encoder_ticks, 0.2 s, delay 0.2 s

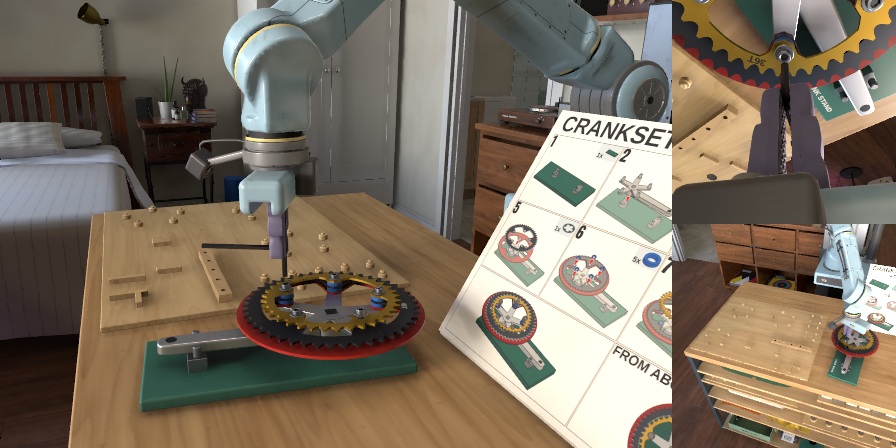R joints 1 55 26 75 -43 66 -142, 669 142 956, -1 1 -100, 45 89 1, 4. Torso joints 581. Base. Camera 822 714 1156, -34 -89 -29, -93 35 1
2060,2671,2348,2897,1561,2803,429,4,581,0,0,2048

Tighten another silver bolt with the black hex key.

2076,2683,2390,2889,1511,2825,206,0,581,0,0,2048
